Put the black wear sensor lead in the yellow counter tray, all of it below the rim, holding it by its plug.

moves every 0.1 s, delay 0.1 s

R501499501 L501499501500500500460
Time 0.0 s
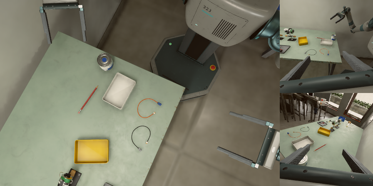C580 R424701339504551414402485486128e448733442 L578697249419546537531480593128e687723254

L494504498499501500460
L482511494498502500460
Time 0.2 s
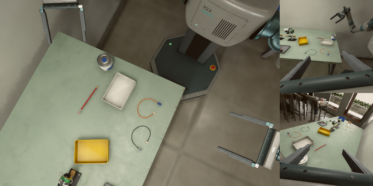C580 R424701339504551414402485486128e448733442 L578697249420546537531480593095e687723254

L468520489497504501460
L455527484497505501460
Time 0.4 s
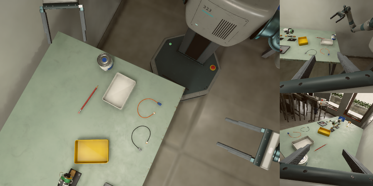C580 R424701339504551414402485486128e448733442 L573700248420547538533481592056e683725253

L447531480496506501478
L443532478495506501500
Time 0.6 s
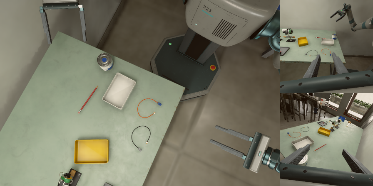C580 R424701339504551414402485486128e448733442 L565705245421547540536483592034e674728250

L442532478495506500500
L442532478495506500500
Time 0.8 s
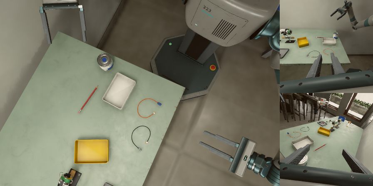C580 R424701339504551414402485486128e448733442 L556710241423547542540485590034e665731248

L442532477495506500500
L442533476494505501500
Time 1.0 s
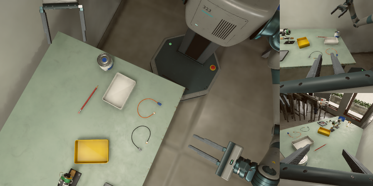C580 R424701339504551414402485486128e448733442 L546716237424548544544487589034e655732246

L442533476494505501500
L442534477494505501500
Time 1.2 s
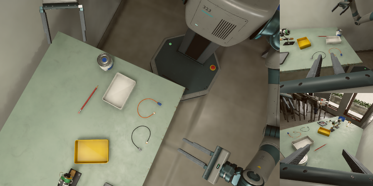C580 R424701339504551414402485486128e448733442 L534722232426549545547491588034e646732245

L443535478494506501500
L443537479494506501500
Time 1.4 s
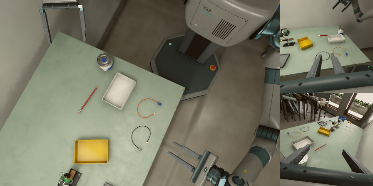C580 R424701339504551414402485486128e448733442 L527727230427550547550493586034e637732244

L445539481494506501500
L448543483495505501500
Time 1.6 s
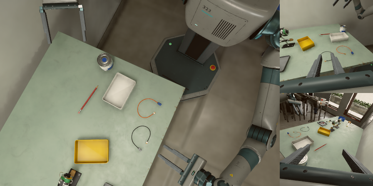C580 R424701339504551414402485486128e448733442 L518733227429551548554495584034e627731244

L456543488495504500500
L467541494496503500500
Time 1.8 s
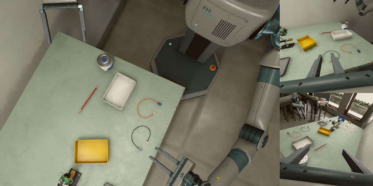C580 R424701339504551414402485486128e448733442 L510740224430552549556497583034e619730244

L479530498496502500500
L490518500
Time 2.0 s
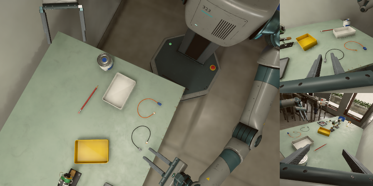C580 R424701339504551414402485486128e448733442 L505746224431553550558499582034e614730245

hold
hold
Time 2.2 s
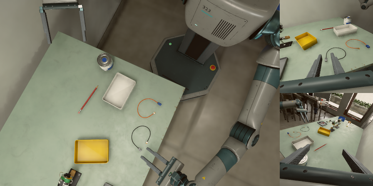C580 R424701339504551414402485486128e448733442 L504748224431553549558500581034e613731246

hold
hold
hold
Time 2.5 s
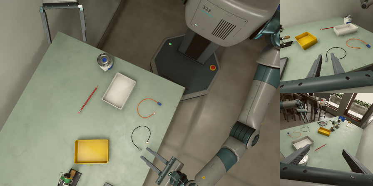C580 R424701339504551414402485486128e448733442 L504748224431554549558500582034e613731246

hold
L503498500
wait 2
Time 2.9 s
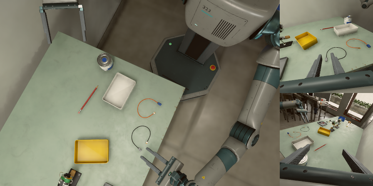C580 R424701339504551414402485486128e448733442 L504748224431554549558500582034e614731246

hold
L500500501
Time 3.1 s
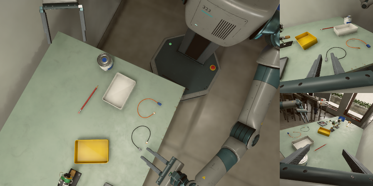C580 R424701339504551414402485486128e448733442 L504748224431554549558500582034e614731246

L493508505
L485517508
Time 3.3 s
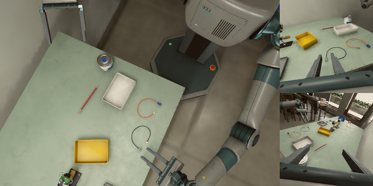C580 R424701339504551414402485486128e448733442 L503749224431553549558500582034e613731246

L481525510501500501500
L482528509
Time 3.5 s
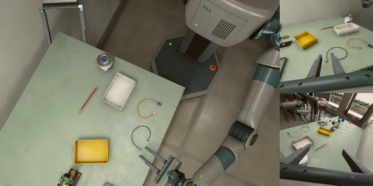C580 R424701339504551414402485486128e448733442 L501752225431553549558500582034e611732247

L488525506e484510510
L493519504
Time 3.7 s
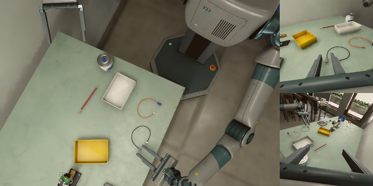C580 R424701339504551414402485486128e448733442 L498757227431552549558500582034e609734249

L498512503
L500506502
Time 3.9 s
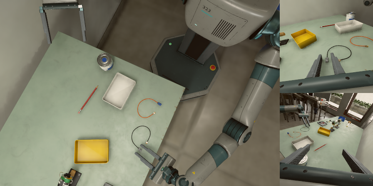C580 R424701339504551414402485486128e448733442 L497759227431552549558500582034e607735250

hold
hold
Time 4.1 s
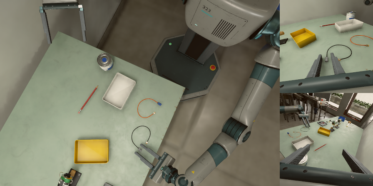C580 R424701339504551414402485486128e448733442 L497760227431552549558500582034e607736250

hold
L501499501500500500466
hold
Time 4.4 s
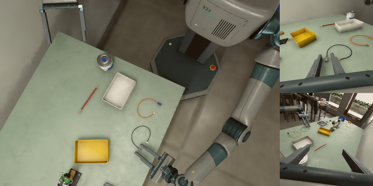C580 R424701339504551414402485486128e448733442 L497760227431553549558500582029e607736250

hold
hold
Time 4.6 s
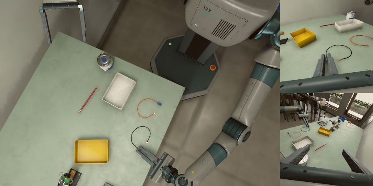C580 R424701339504551414402485486128e448733442 L497760227431553549558500582011e607736250

L501492500
L501481500
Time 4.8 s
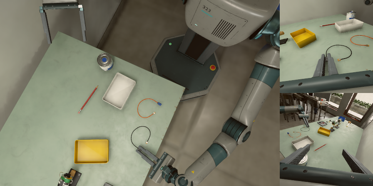C580 R424701339504551414402485486128e448733442 L497760227431553549558500582011e607736250

L501464500
L500449500
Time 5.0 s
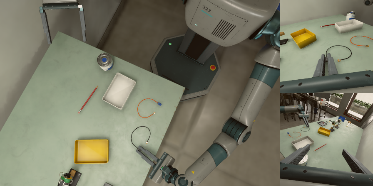C580 R424701339504551414402485486128e448733442 L497757227431553549558500582011e607734249

L499438500500495500500
L497432500500488500500
